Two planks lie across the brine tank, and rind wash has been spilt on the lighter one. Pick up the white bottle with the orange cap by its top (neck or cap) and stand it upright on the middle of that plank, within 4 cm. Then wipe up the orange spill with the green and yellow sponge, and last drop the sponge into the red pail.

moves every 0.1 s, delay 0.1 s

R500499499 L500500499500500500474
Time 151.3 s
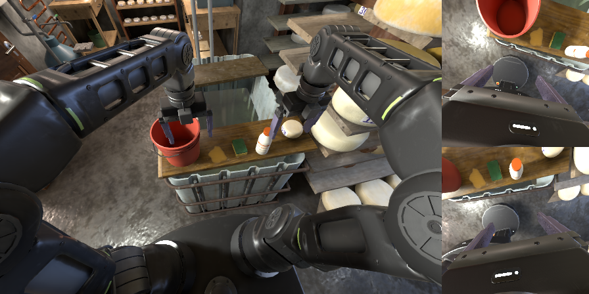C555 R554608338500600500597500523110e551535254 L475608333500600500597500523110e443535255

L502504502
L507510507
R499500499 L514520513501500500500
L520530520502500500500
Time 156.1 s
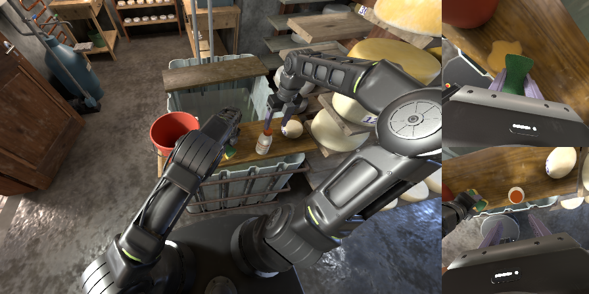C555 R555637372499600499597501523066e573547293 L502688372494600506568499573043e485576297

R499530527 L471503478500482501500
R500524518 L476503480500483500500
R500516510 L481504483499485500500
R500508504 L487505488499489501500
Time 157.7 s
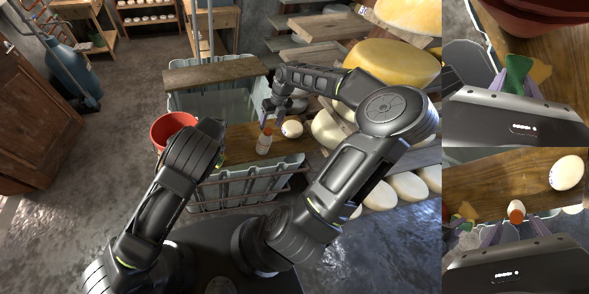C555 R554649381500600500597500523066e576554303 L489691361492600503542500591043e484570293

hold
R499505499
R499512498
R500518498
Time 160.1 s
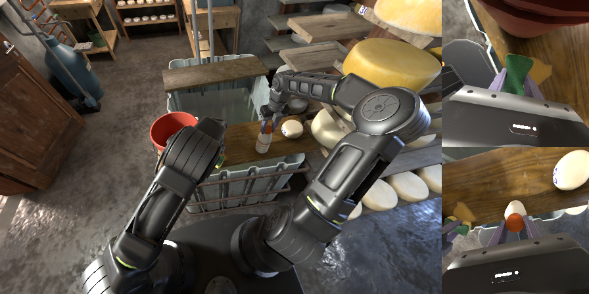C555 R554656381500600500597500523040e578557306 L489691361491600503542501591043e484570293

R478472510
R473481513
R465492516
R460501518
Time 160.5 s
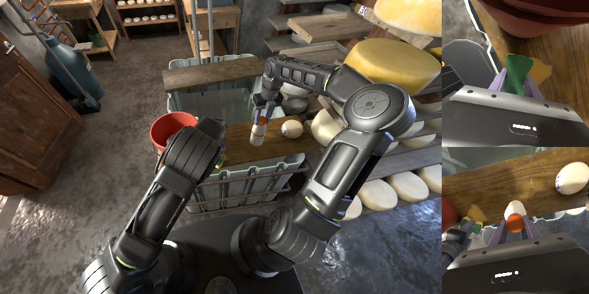C555 R543646386500600499597500523040e574557309 L489691361491600503542500591043e484570293

R460507517
R465509515
R476512511
R487515507e490508511
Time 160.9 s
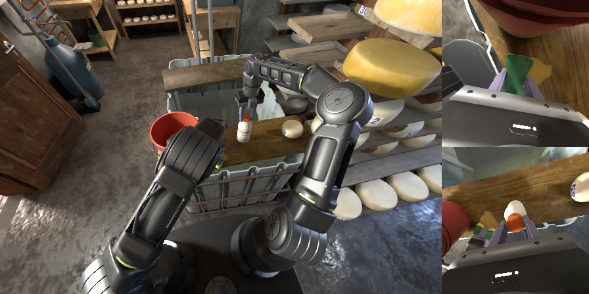C555 R527651394500600499597500523040e565565321 L489691361492600503542500591043e485570293

R494515503501500500500
R498512500
R499506499
hold
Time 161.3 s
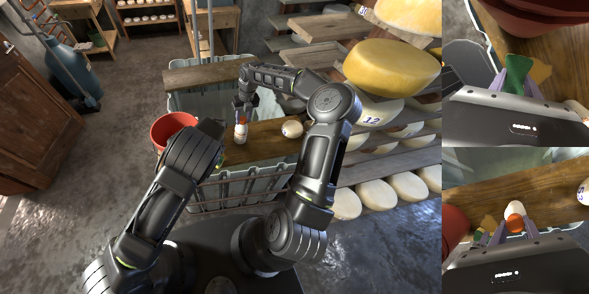C555 R525657395500600500597500523040e564567323 L489691361492600503542500591043e485570293

R499498499
hold
R500498498
R500501498
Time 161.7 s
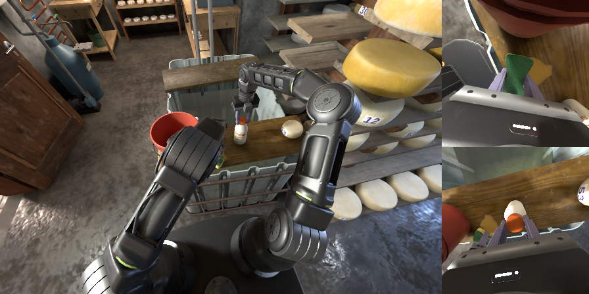C555 R525658395500600500597500523040e564567323 L489691361492600503542500591043e485570293

R499504499
R499505499
R499505499500500500522
R500503498
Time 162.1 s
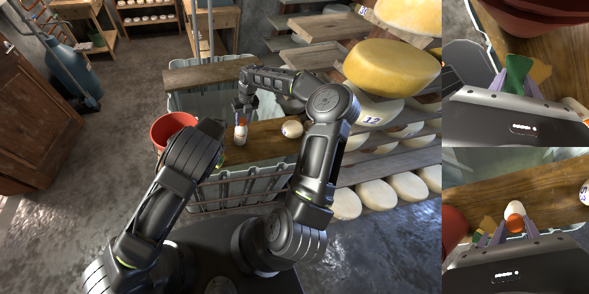C555 R525661395500600500597500523040e564568324 L489691361492600503542500591043e485570293

hold
hold
hold
R499499499
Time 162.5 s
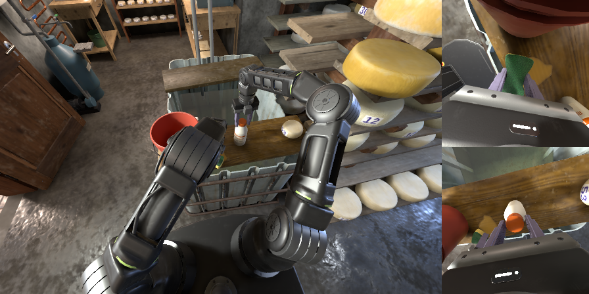C555 R526661395500600500597500523054e564568324 L489691361492600503542500591043e485570293

hold
hold
hold
hold
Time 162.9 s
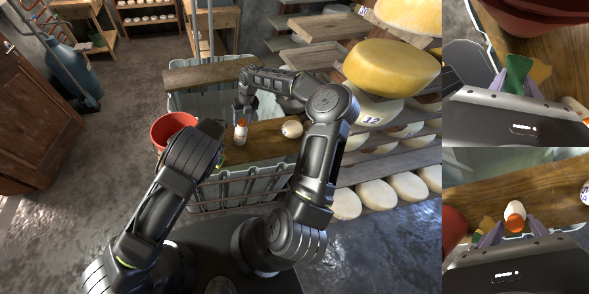C555 R525661396500600500597500523062e564568324 L489691361492600503542500591043e485570293

R499490499
R499479499 L499500499
R499470498 L499506499
R501467499 L500513500
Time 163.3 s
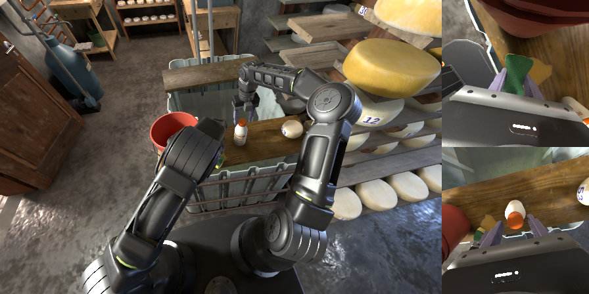C555 R525653395500600500597500523062e563566322 L489693361492600503542501591043e485571294

R511469502 L500513503
R522475504e500492493 L499509507
R534481506e499492493 L498505516
R538486508 L498503526
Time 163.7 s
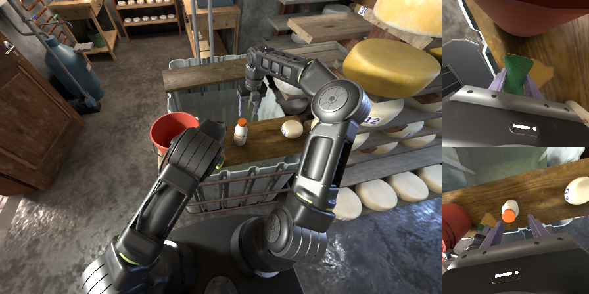C555 R535642398500600500597500523062e563562319 L489697365492600503542501591043e485576298

R531491507 L502502530
R521495504 L508502530
R510497502 L512502528
L515501527
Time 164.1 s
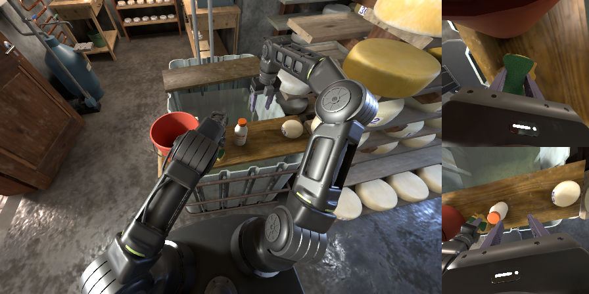C555 R545640400500600500597500523062e565562318 L491697376491600502542501591044e483584302

L515501524
L513501517
L509501501
L507501485
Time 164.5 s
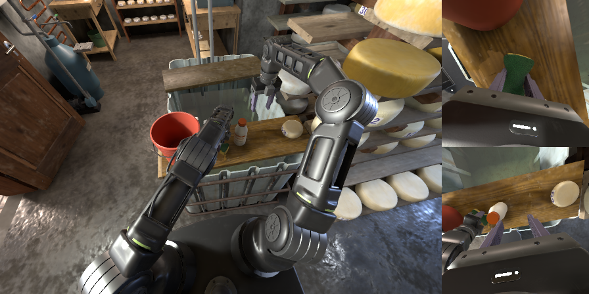C555 R545640400500600500597500523062e565562318 L497697384491600503542501591043e483595307

L506501474501500499500
L503502468
L497502467
L490501467
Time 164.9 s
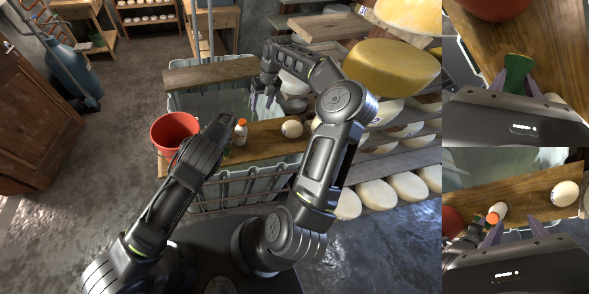C555 R545640400500600500597500523062e565562318 L498697373492600505542499591043e487584300

R499499499 L483501470e502480488
L479502475
L479502480
L483501485
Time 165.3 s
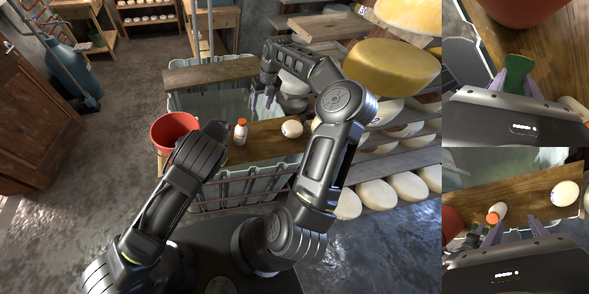C555 R545639400500600500597500523062e565562318 L492696364492600505542499591043e486576296

L490501490
L495502495
hold
hold
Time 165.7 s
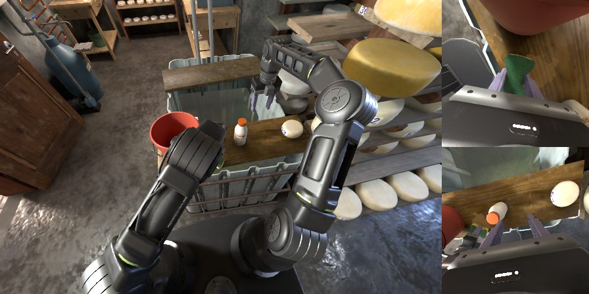C555 R545639400500600500597500523062e565562318 L489696362492600504542499591043e485573295

L497493497
L498482497
L499468498
L500457498
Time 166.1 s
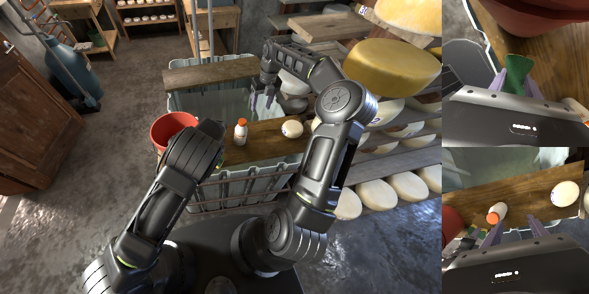C555 R545639400500600500597500523062e565562318 L489689361492600504542500591043e484569292

L500451498
L500450499
L500449499
L500449499
